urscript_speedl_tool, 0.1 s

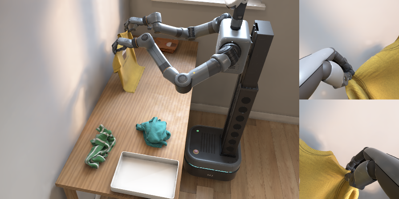R -147 890 1733, -55 83 9, -81 -56 15, 0, tips 17 44 121, 24 58 124, 6 57 124, -13 53 121. L -199 891 1467, -56 83 9, 81 56 -16, 0, tips 16 -50 119, 24 -54 124, 6 -55 124, -13 -50 121. Base. Camera 1208, 1 66 75, 100 -1 0

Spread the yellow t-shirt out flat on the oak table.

speedl(in_tool([0.005, 0.108, -0.071, -0.23, 0.01, 0.00]), a=5) # right
rq_move(255) # right
set_thumb([0.000, 0.000, 0.000]) # right
set_index([0.000, 0.000, 0.000]) # right
set_middle([0.000, 0.000, 0.000]) # right
set_ring([0.000, 0.000, 0.000]) # right
speedl(in_tool([0.001, -0.107, -0.072, 0.28, -0.03, -0.01]), a=5) # left
rq_move(255) # left
set_thumb([0.000, 0.000, 0.000]) # left
set_index([0.000, 0.000, 0.000]) # left
set_middle([0.000, 0.000, 0.000]) # left
set_ring([0.000, 0.000, 0.000]) # left
set_base([0.000, 0.000, 0.00])
